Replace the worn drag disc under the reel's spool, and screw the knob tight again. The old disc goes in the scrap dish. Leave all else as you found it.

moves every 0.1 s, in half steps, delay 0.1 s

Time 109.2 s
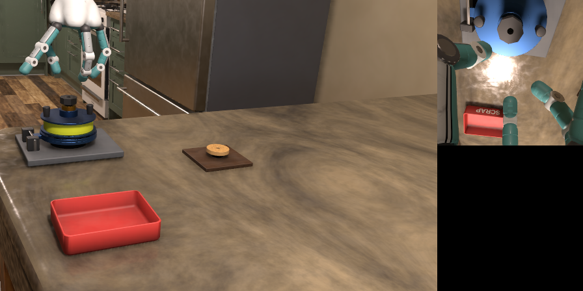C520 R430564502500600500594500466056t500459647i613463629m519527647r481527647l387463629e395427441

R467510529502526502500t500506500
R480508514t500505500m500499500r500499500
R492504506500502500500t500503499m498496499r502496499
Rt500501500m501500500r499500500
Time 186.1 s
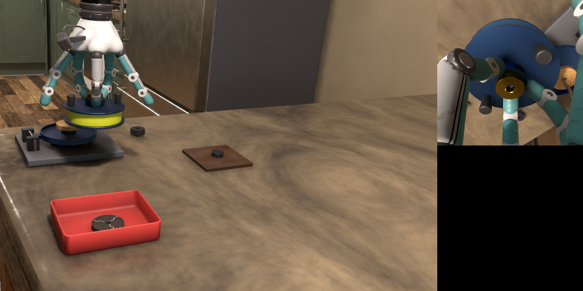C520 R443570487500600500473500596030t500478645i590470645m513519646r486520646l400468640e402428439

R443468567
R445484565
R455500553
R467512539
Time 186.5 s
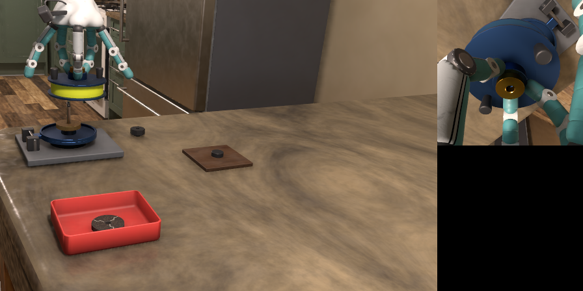C520 R430563502500600500473500596030t500478645i590470645m513519646r486520646l400468640e395427442

R480524520
R490528508502502500500
R496524500
R500516496
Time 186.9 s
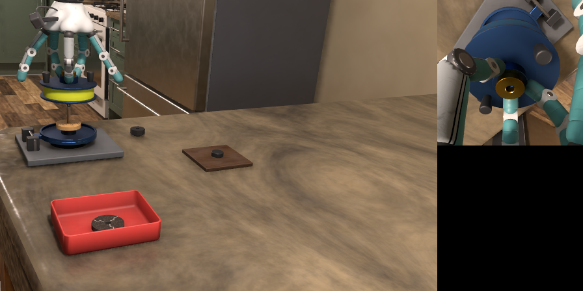C520 R425569509500600500473500596030t500478645i590470645m513519646r486520646l400468640e395430448

hold
hold
hold
R500502498t500530479i499501501m484475481r517474480
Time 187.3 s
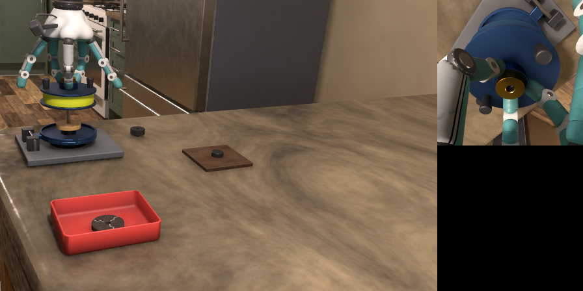C520 R425571509500600500474500596030t500478645i590470645m513519646r486520646l400468640e396431449

R500508498
R500510498
R500508496
R500508496
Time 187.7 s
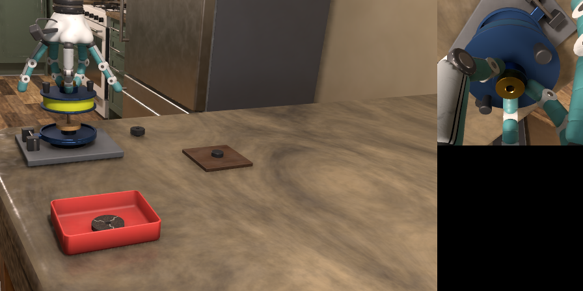C520 R425574509500600500473500596030t500478645i589471645m514519646r487520646l400468640e396432450

R500506496
R502502498
hold
hold
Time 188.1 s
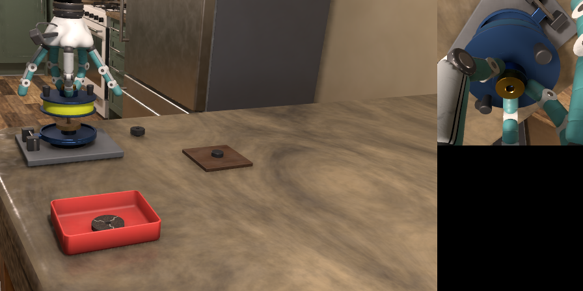C520 R425575509500600500473500596030t500478645i589471645m514519646r487519646l400468640e397433452

R500512498
R500528496
R500538496
R500538498
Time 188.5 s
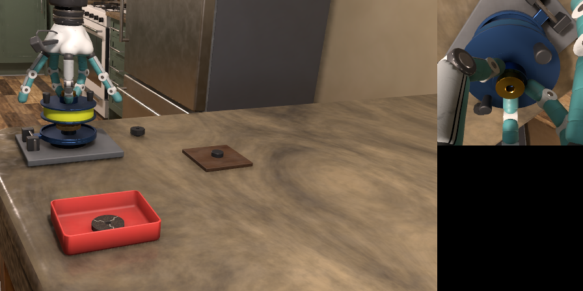C520 R425580509500600500473500596030t500478645i589471645m514519646r487519646l400468640e398434454

R500528498
R500516498
hold
R500498498
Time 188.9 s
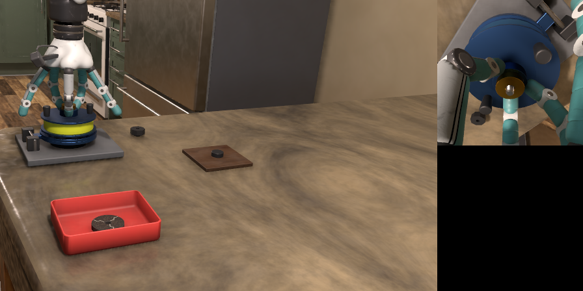C520 R425586509500600500474500596030t500478645i589471645m514519646r487519646l400468640e400438458

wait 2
R500498498t500517491m491487492r509486492
Rt500501500m500499500r500499500
Rt500499500m500501500r500501500
R500498496500498500500m500501500r500501500
Rt500500499r500500499
Rt500500499m500500499r500500499
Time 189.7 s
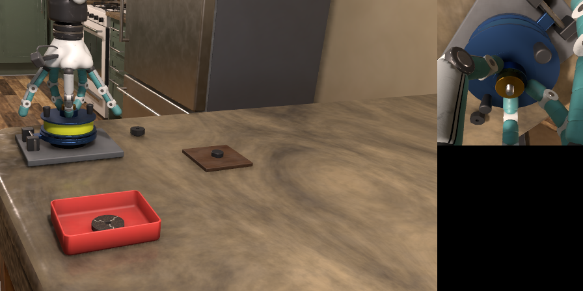C520 R425586509500600500473500596035t500475646i589471645m515521646r485521646l400468640e400438458

Rt500496499i502499499m503503499r497504499l499500499
R500496496t500494500i512496493m504505500r496505500l494498495
R500486496i513496492l491497493
R500472498t500497501i513496492r498502501l491497493
R500456498i512496491l494498495
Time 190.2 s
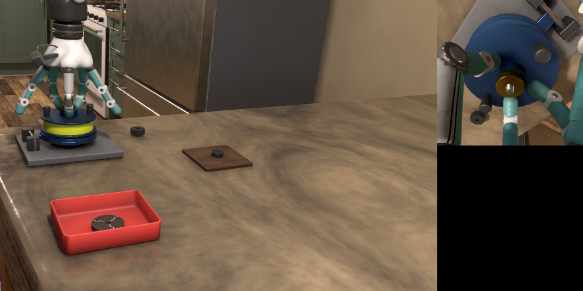C520 R425585509500600500473500596045t500469646i597469641m518525646r482525646l399468639e400438457

R504448502500496500500i510496492m500500501l493497494
R516452514500488500500i508497493l494498494
R533462531500478500500
R553476553500462500500
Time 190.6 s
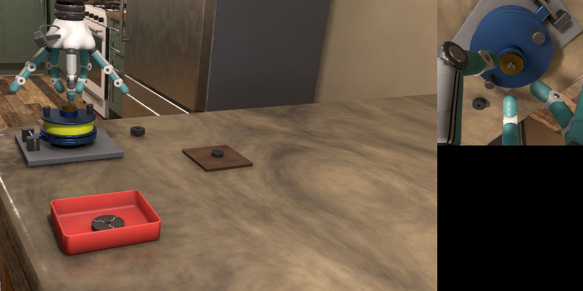C520 R427575510500600500469500595047t500468646i610464631m519526647r482526646l390464632e398433453

R567490567500446500500
R574506572500438500500
R574520572500438500500
R569538567500438500500
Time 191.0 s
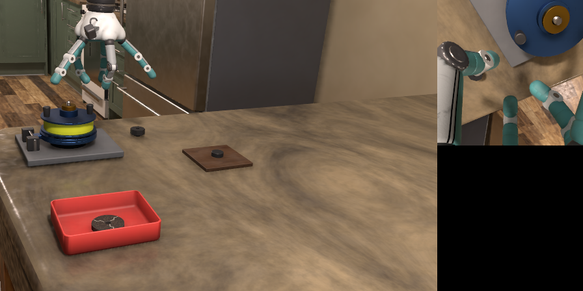C520 R443574527499600500431500573047t500468646i612463630m519525647r482526646l388464629e407445462

R563552561502438500500
R551566551502440500500
R539574539502444498500
R524570523502460498500
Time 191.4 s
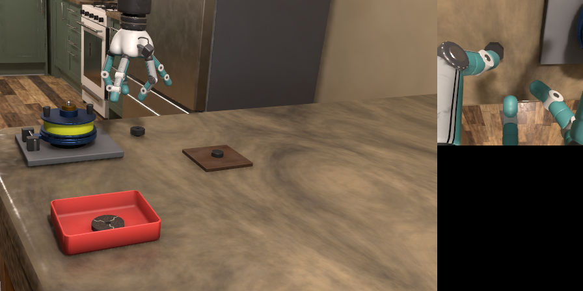C520 R456587540499600499406499534047t500468646i612463629m519525647r482526646l388464629e415463473

R512558510502476498500
R504540502
R500524498502498500500
R500510498
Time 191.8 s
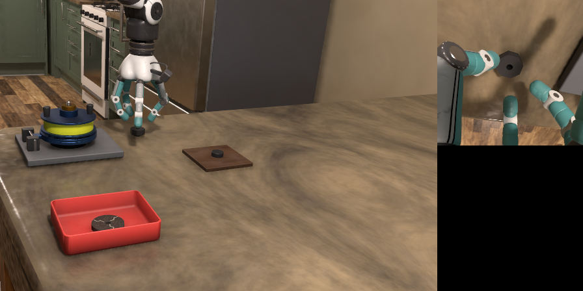C520 R458598543500600499402500518047t500468646i612463629m519525647r482526646l388464629e417470476

hold
hold
hold
R500512496
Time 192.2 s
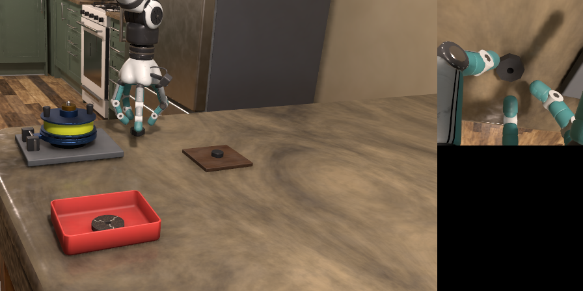C520 R458599543499600500402500518047t500468646i612463629m519525647r482526646l388464629e417471476

R500528496
R500532496
R500524498
R500512496
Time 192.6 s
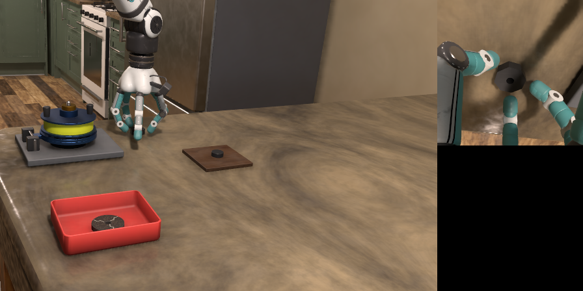C520 R458605543499600499402499518047t500468646i612463629m519525647r482526646l388464629e418474477

hold
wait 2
Rt500501500m499498500r501499500
Rt500505500m496495500r503496500
R500498498500498500500t500508500r505493500
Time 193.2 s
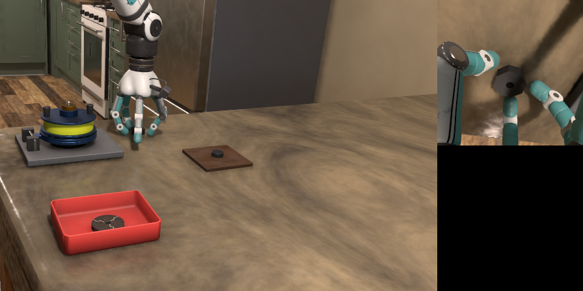C520 R459606543499600500402500518047t500469646i612463629m518525647r482526646l388464629e418475478

Rt500510500m496495500r506492500
Rt500505500m496495500r503496500
Rt500500499m499499500r500499500
Rt500512493i498501502m493490494r506490494l502500502
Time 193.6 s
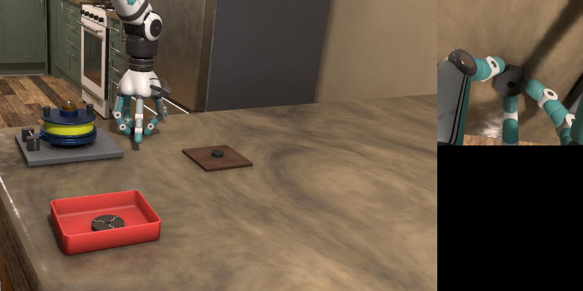C520 R459606543500600499402500517032t500477647i612463629m514520647r486520647l388464629e418475478

Rt500521487i495502504m489484489r512483489l504501504
Rt500518490i494502505m490486491r510486491l506502505
R500494496t500521488i494502505m488484489r512483489l506502505
R500484496500498500500t500521487i494502505r512483488l506502505
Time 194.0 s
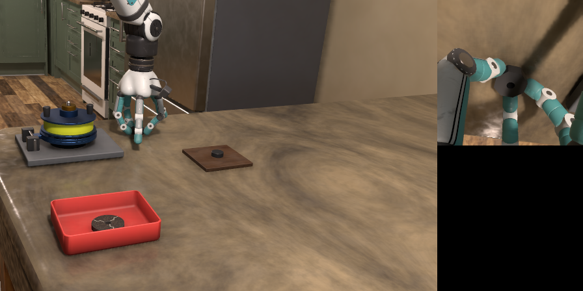C520 R459606543499600499402500517028t500478645i608465633m514518646r487518646l391465632e418475478

R498468496500496500500i494502504l506502505
R492442490502484500500i494502504m487484488l506502504
R484422480502468500500i494502504l506502504
R471412467500452500500t500522486i493502504m486483487r513482487l506502504
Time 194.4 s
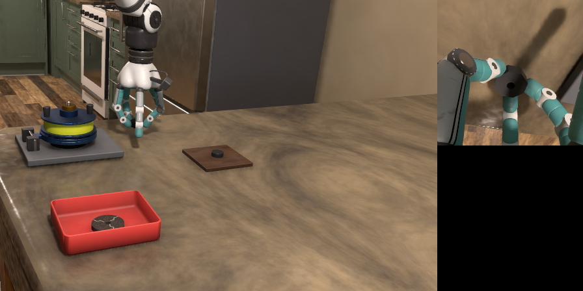C520 R458599542500600500401500512028t500479645i601467638m513518646r487518646l398467638e417470476

R457416453498442500500i493502504l507502504
R445426443500438500500t500525483i494502504m485481485r515480485l507502504
R439440433500438500500t500528481i495502503m483478483r516478483l506502503
R432452427500438500500t500529480i495502502m482477482r517477482l505502502
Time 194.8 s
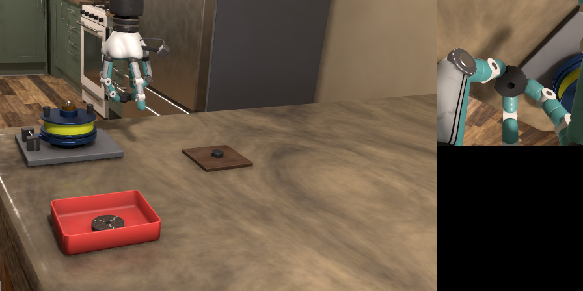C520 R449581533500600500405500470027t500479645i594470643m513518646r487518646l406469643e410451467

R430464425500440500500
R432478427498444500500l502501501
R439490433498452502500
R453502447500468502500
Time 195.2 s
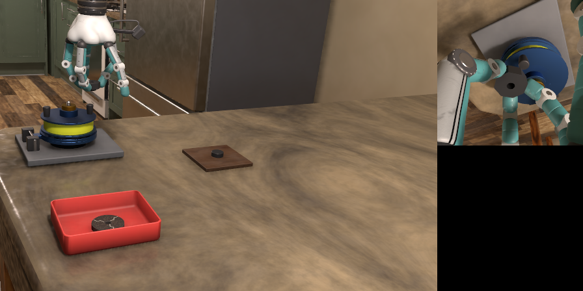C520 R433574517501600501428501431027t500479645i589471645m513518646r487518646l411471645e400436455

R467510463500484500500
R482514478t500527482i500500501m483479483r516478483
R492514490t500522487i499500501m486483487r513482487l502500501
R498510494t500520488i499500501m487484488r513483488l501500501
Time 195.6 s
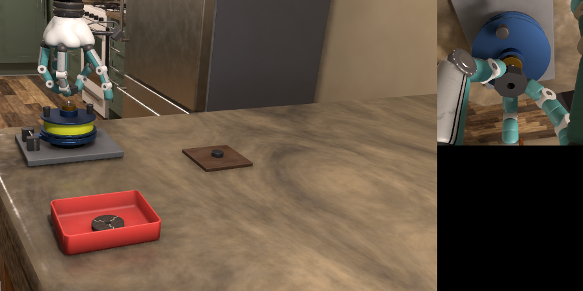C520 R425575509501600501440501420027t500479645i589471645m513518646r487518646l411471645e397433452

R500502496500500502500
hold
hold
R502500498
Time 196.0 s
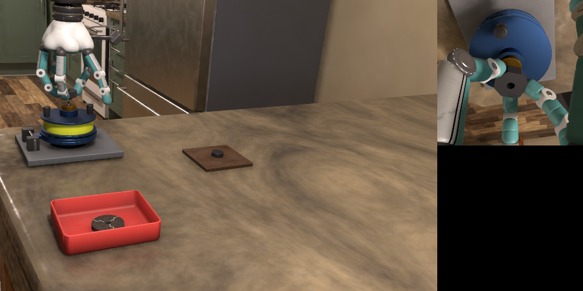C520 R425577509500600500440500420028t500479645i588471646m513518646r487518646l412471646e397433452

R502504498
R500510498i501500499l499500499
R500512496
R500508496
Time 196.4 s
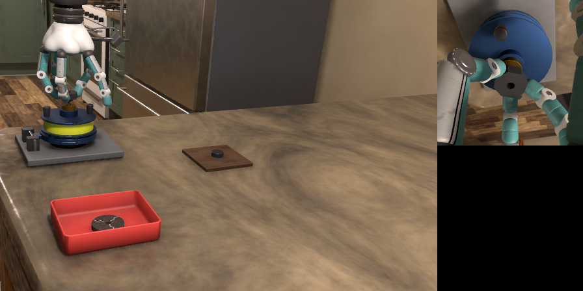C520 R425579509500600500440500420028t500479645i588471645m513518646r487518646l412471646e398434454

hold
Rt500524486m485482487r515481486
Rt500523486m485483487r514482486l501500500
Rt500521488m487485489r513484488
R500500498500508500500t500524485m485483487r514481486
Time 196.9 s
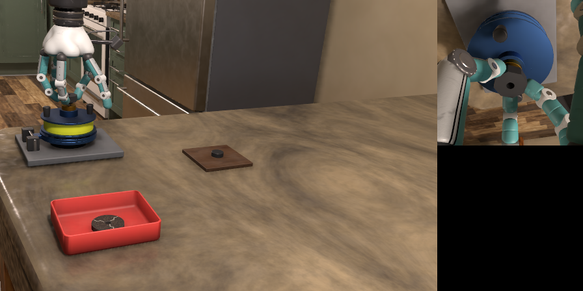C520 R425579509500600500440500420027t500479645i589471645m513518645r487518645l412471645e398435454

R500500498500518500500t500522487m486484488r514482488
R500500498500538498500t500525484m484481486r515480485l499500500
R500500498500558498500t500528481m482479483r517478482
R500500496502578500500t500529480m482478482r517477481
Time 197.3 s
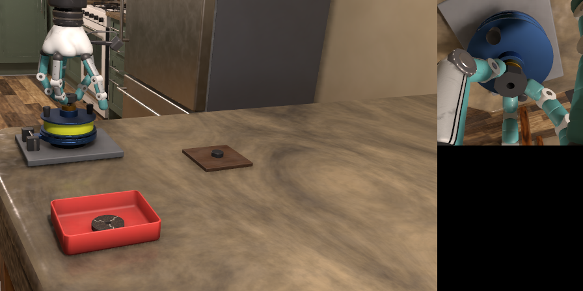C520 R425579509500600500424500435027t500479645i589471645m513518645r487518645l411471645e398435454

R500498496502592500500
R500498496500598500500m481479482r517477482
R500500498500600500500
R500500498500600500500
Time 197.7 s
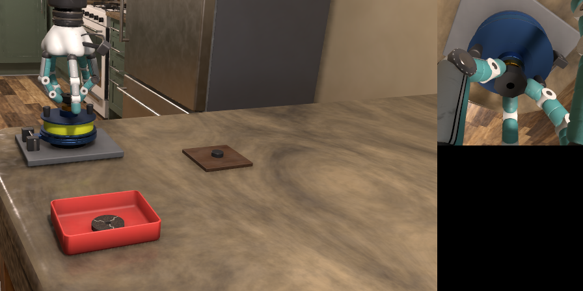C520 R425579509500600500400500499027t500479645i589471645m513517645r487518645l411471645e398435454

R500498496500602500500
R500498496500604500500
R500500498500604500500
R500500498500604500500
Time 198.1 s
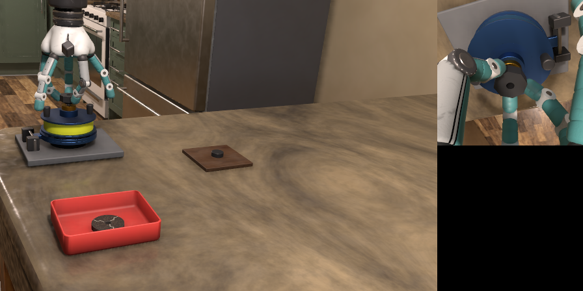C520 R425580509500600500429501570027t500479645i589471645m513517645r487518645l411471645e398435454

R500498498500604500500
R500498498500604500500
R500500498500604500500
R500500498500604498500
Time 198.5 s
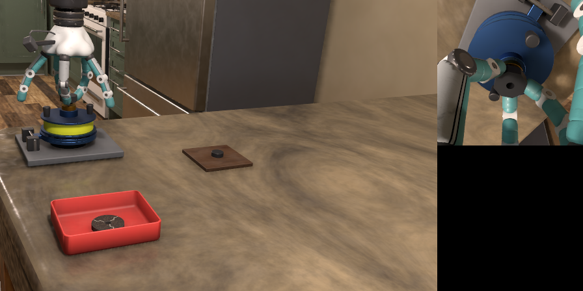C520 R425580509500600499511501599027t500479645i589471645m513517645r487517645l411471645e398435454

R500498498500604498500
R500498498502604500500
R500500498502604500500
R500500498500604500500
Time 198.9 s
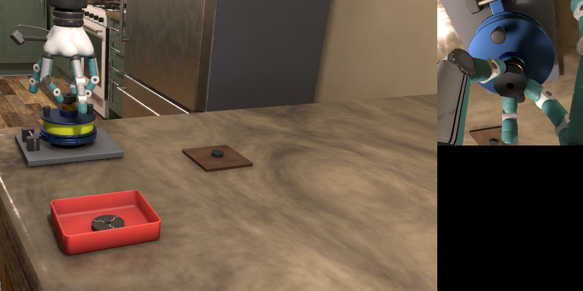C520 R425580508500600500573500569027t500479645i589471645m513517645r487517645l411471645e398435454

R500498498500604500500
R500500498500604500500
R500500498502604500500
R500498498502604500500
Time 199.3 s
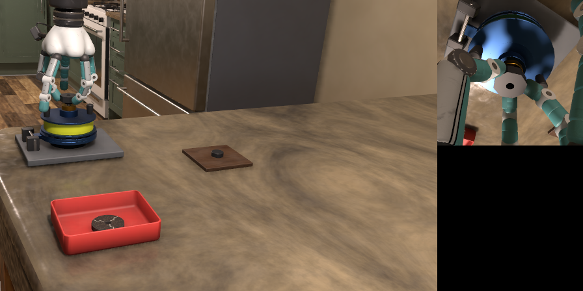C520 R425580509500600499600500496027t500479645i589471645m512518645r487517645l411471645e398435455

R500500498500604500500
R500500498500604500500
R500498498502604500500
R500500498502604500500
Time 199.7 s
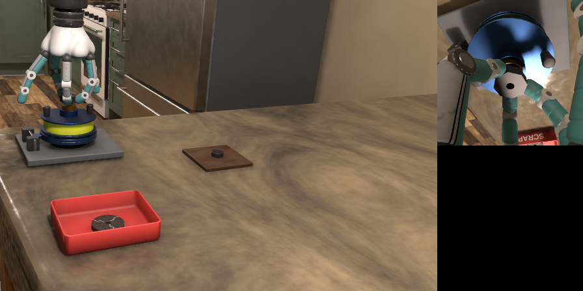C520 R425580509500600500567500426027t500479645i589471645m513518645r487518645l411471645e398435454

R500500498500602500500
R500498498500592500500
R500500498500580500500
R500500498502560500500
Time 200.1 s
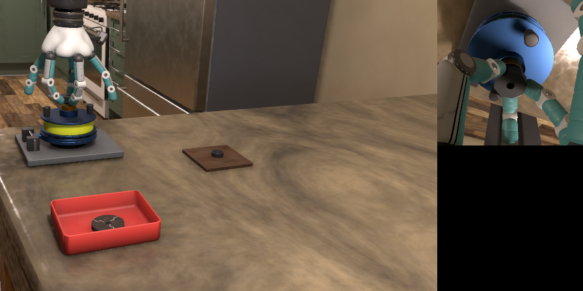C520 R425580509500600500499500400027t500479645i589471645m513518645r487518645l411471645e398435454

R500498498502542500500
R500498498500522500500
hold
hold
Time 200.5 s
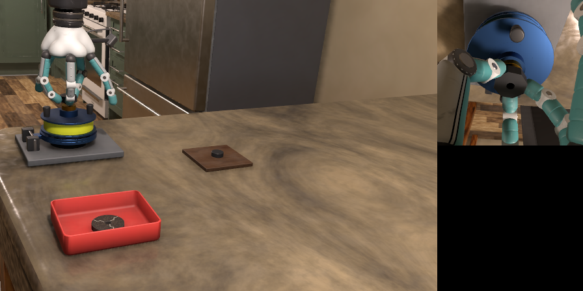C520 R425580509500600500473500404027t500479645i589471645m513518645r487518645l411471645e398435454

Rt499525484m484481486r516480485
Rt500511494m493492495r507491495
Rt500499500m499500500r500500501
R500500496502494500500m500501500r499500500
R500500496502480500500
R500500496500466500500t500500499m500500499r500500499
R500500496500446500500t500498500i503499499m502502500r499502500l497499499
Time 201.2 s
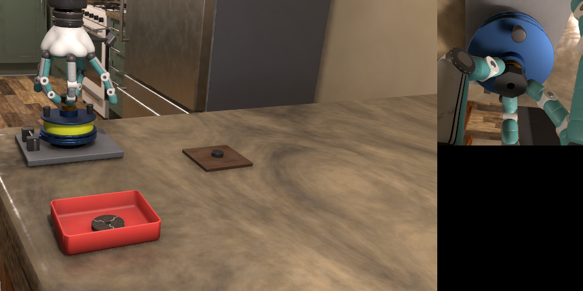C520 R425580509500600501479501402032t500477645i589471645m514520646r485519646l411471645e398435454

R500498498500426500500t500497500r499503500
R500498496500410500500t500497500m502502500r499503499
R500498496500402500500
R502498496500400500500t500500501i502499499r500501500l499500499
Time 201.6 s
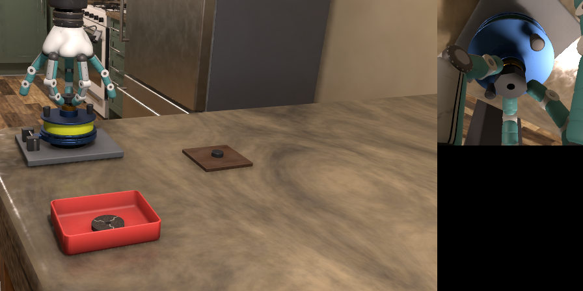C520 R425580509500600500532500405037t500474645i592470644m516522646r484522646l408470644e398435454

R502498498500400500500t500499501i511496493m501501500r499501501l489496493
R500498498500400500500t500498501i515495491m501501501r499501501l487496492
R500496498500400500500i515495490l486495490
R500496496500400500500i511497492m501501501l489496491
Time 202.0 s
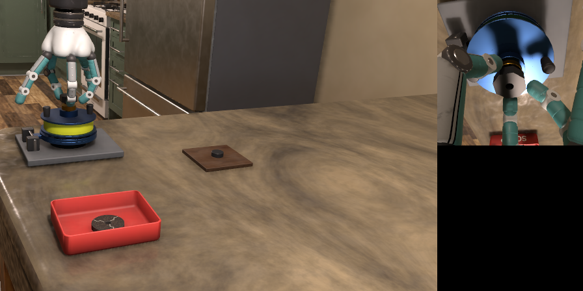C520 R425580509500600500589500455040t500473646i601467639m517523646r483523646l400468639e398435454

R500498496500400502500t500499500i506498495l492497493
R500498498500400502500
R500498498500400500500i502499498l497499498
R500498498500400500500
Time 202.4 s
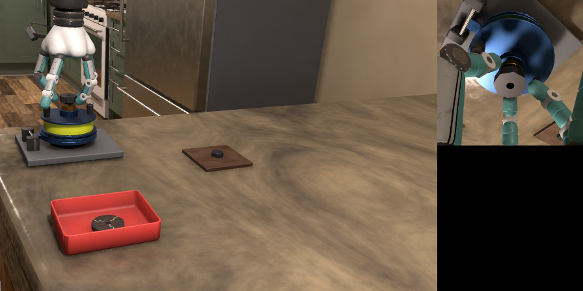C520 R425580509499600499596501530042t500471646i611464631m517524647r483523646l389464630e398435454

R500498498500400500500i501500499
R500498496502400500500i501500499
R500498496500400500500
R500498496500400500500
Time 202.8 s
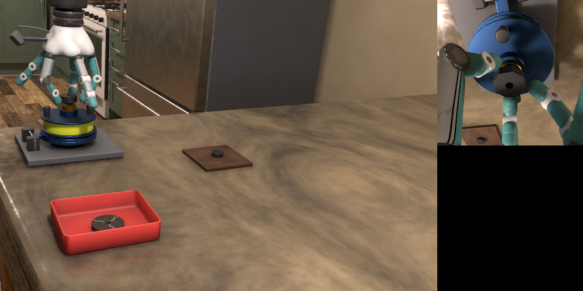C520 R425579509500600500539500592042t500471646i612464630m517524647r483523646l387463629e398435454

R500498498500400500500
R500496498500400500500
R500498498500400500500
R500498496500400500500
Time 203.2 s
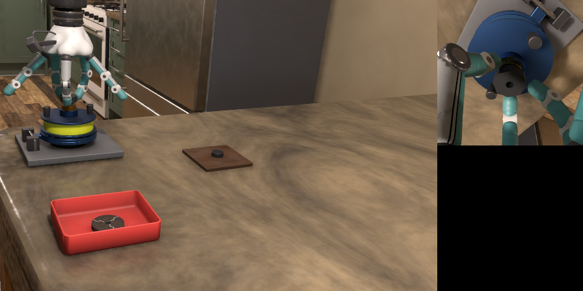C520 R425579509500600499473501596042t500471646i613464629m517524647r483523646l387463629e398435454

R500498496500400500500
R500498496500400500500
R500498496500400500500
R500498498500400500500
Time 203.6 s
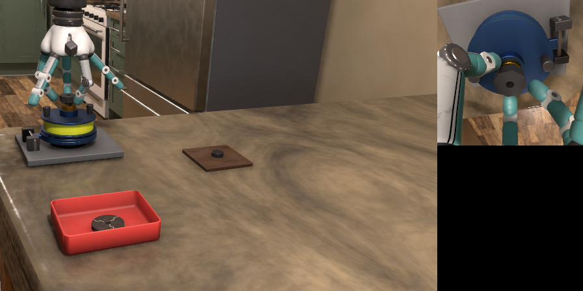C520 R425579509500600500413501550042t500471646i613464629m517524647r483523646l387463629e398435454

R500498498500400500500
R500498496500400500500
R500496496500402500500
R500496496502412500500
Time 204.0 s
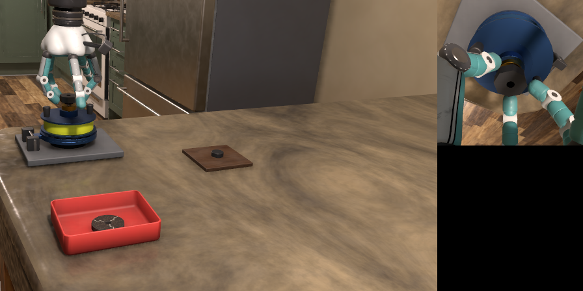C520 R425579509500600500403500475042t500471646i613464629m517524647r483523646l387463629e398435454

R500498498502424500500
R500498496500444500500
R500498496500464500500
R500498498500482500500
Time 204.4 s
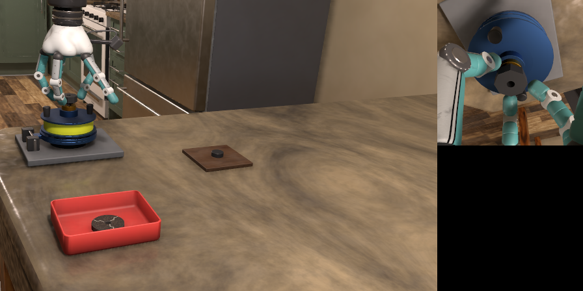C520 R425579509500600500432501426042t500471646i613464629m517524647r483523646l387463629e398434454

R500498498500494500500
hold
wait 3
R502500496
hold
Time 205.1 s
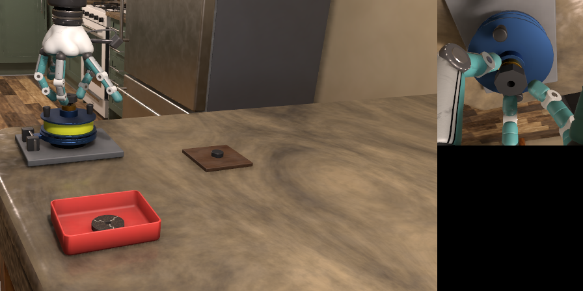C520 R425579509500600500439501421042t500471646i613464629m517524647r483523646l387463629e398434454

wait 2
Rt500502501m498497500r501498501
Rt500504501m497496500r502497501
R500498496500502500500t500504500m497496500r503497500
R500498496500506500500t500506500m497496500r504496500
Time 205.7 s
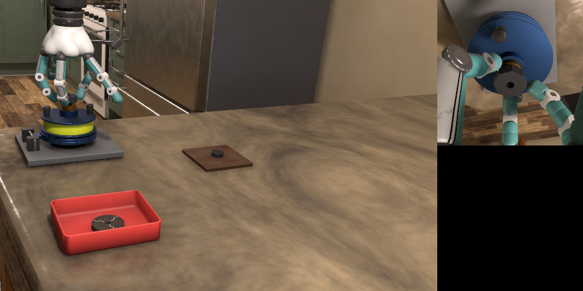C520 R425579509500600500439501421038t500473647i613464629m516522647r484522647l387463629e398434454

R500498498500518500500t500505498i499500501m497497498r503496498
R500498498500534500500t500517491i496501503m491488492r509487492l502501502
R500498496500556500500t500527482i494502505m485480485r514478485l505502505
R500498498500574500500t500528481i494502505m485479485r515477484l506502505
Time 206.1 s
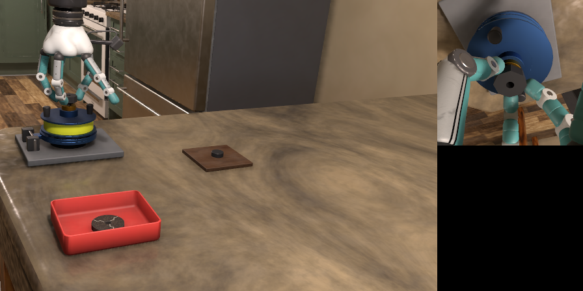C520 R425579509500600500428500431030t500477646i612464630m514518646r487520646l388463630e398435454

R500496498502588500500t500528480i494502505m484479484r515476483l506502505
R500496498502596500500t500529480i494502505m484478483r515475482l506502505
R500496498500600500500i494502504m483478483l506502505
R500496498500600500500t500530479i494502504r515474481l506502505
